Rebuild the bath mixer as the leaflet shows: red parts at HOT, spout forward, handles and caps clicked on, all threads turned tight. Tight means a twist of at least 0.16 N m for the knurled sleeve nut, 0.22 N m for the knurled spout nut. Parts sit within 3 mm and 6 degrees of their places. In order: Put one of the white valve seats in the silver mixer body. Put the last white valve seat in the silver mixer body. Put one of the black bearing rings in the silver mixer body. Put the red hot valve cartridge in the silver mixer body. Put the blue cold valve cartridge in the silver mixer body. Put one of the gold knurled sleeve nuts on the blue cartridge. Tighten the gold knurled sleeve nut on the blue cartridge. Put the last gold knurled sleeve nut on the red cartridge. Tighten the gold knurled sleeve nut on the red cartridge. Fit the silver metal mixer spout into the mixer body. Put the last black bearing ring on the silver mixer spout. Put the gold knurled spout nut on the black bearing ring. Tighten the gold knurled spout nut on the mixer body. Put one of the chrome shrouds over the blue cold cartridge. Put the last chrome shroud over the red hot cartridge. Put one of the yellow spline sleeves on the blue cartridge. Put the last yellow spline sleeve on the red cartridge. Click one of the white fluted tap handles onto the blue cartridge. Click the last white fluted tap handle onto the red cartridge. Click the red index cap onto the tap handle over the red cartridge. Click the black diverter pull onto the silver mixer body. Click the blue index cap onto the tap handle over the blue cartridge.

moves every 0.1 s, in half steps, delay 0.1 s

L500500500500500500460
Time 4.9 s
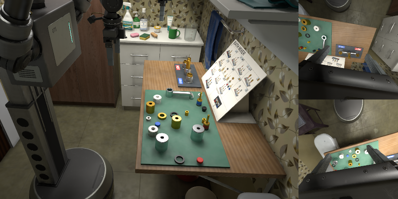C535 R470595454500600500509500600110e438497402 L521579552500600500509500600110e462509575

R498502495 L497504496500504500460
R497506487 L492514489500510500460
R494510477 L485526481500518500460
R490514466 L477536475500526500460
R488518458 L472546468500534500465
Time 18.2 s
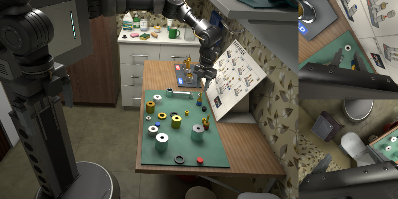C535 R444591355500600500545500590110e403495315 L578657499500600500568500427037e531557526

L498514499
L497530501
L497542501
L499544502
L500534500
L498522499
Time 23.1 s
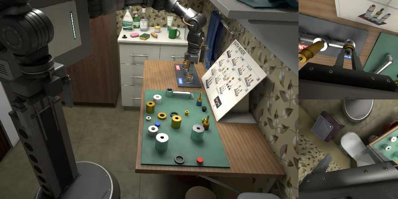C535 R444591355500600500545500590110e403495315 L567654539500600500498500400022e517555557

hold
hold
L500502500
L500504500500500500513
L500504500
hold
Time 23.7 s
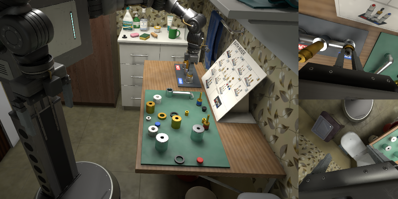C535 R444591355500600500545500590110e403495315 L567654539500600500498500400022e517555557

hold
L498496499
L496484494
L490470484
L479466467
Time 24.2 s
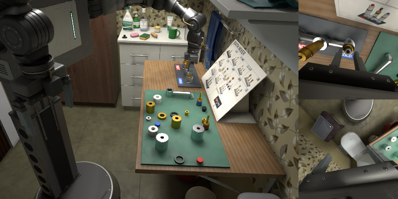C535 R444591355500600500545500590110e403495315 L567653538500600500498500400035e517555557

L468470448
L457482426
L449494407
L444504398
L444510393e524496465
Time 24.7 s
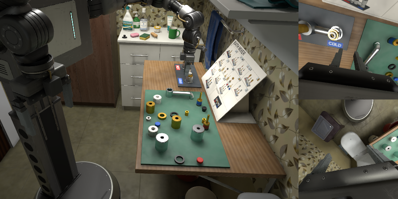C535 R444591355500600500545500590110e403495315 L558648522500600500498500400035e516552558

L444514393
L446512394499500502503
L446514394
L447514392
L449514393
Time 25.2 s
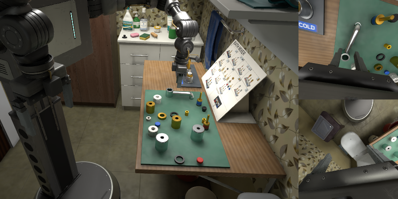C535 R444591355500600500545500590110e403495315 L544651495500600500498500400038e523553546

L447512392e534510414
L447510392e531508408
L443508395500498500500e527510402
L442506394e523510397
L438506397
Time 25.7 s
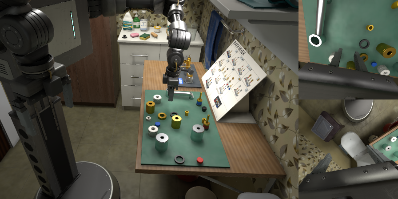C535 R444591355500600500545500590110e403495315 L531654469500600500499500400038e531556525

L435504407
L432504421
L430504440
L431506458
L440506476
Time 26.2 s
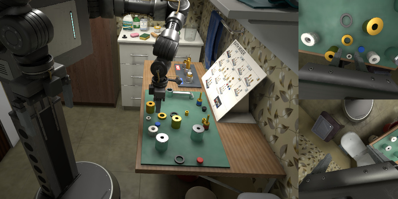C535 R444591355500600500545500590110e403495315 L515655449500600500499500400038e534559502

L454506490
L471504496
L482504500
hold
hold
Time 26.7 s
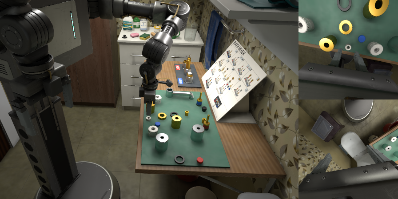C535 R444591355500600500545500590110e403495315 L506656447500600500499500400038e533562495

hold
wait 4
L502514501
L502530501
L501542503e496528496
L500540500e497522496
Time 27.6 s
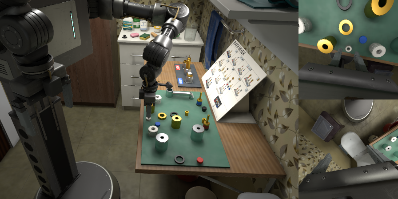C535 R444591355500600500545500590110e403495315 L506660447500600500499500400038e533564495

L500532500
L500522500
L500512500
L500504500
hold
